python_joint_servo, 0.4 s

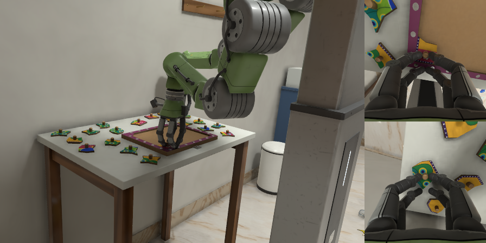R joints 12 39 18 27 149 102 29, 635 -312 23, 0 0 -100, -30 95 0, 12, tips 18 -14 147, 18 14 147, -18 14 147, -18 -14 147. L joints -25 -35 48 92 130 133 -105, 335 88 30, 0 3 -100, 17 -99 -3, 11, tips 18 13 147, 18 -14 147, -18 -8 146, -18 8 146. Torso joints 710. Base. Camera -311 802 363, 62 -74 -26, -75 -66 7
right.servo_j([0.203, 0.674, 0.319, 0.478, 2.592, 1.774, 0.510])
right.gripper.move(0.012)
right.move_thumb(0.018, -0.014, 0.147)
right.move_index(0.018, 0.014, 0.147)
right.move_middle(-0.018, 0.014, 0.147)
right.move_ring(-0.018, -0.014, 0.147)
left.servo_j([-0.431, -0.616, 0.835, 1.599, 2.263, 2.314, -1.831])
left.gripper.move(0.011)
left.move_thumb(0.018, 0.013, 0.147)
left.move_index(0.018, -0.014, 0.147)
left.move_middle(-0.018, -0.008, 0.146)
left.move_ring(-0.018, 0.008, 0.146)
torso.move(0.710)
base.move(0.000, 0.000, 0.000)

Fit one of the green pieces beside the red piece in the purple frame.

right.servo_j([0.202, 0.623, 0.400, 0.508, 2.554, 1.855, 0.474])
right.gripper.move(0.009)
right.move_thumb(0.018, -0.013, 0.147)
right.move_index(0.018, 0.013, 0.147)
right.move_middle(-0.018, 0.006, 0.147)
right.move_ring(-0.018, -0.006, 0.147)
left.servo_j([-0.430, -0.640, 0.896, 1.600, 2.213, 2.385, -1.873])
left.gripper.move(0.021)
left.move_thumb(0.018, 0.018, 0.147)
left.move_index(0.018, -0.019, 0.147)
left.move_middle(-0.018, -0.017, 0.147)
left.move_ring(-0.018, 0.017, 0.147)
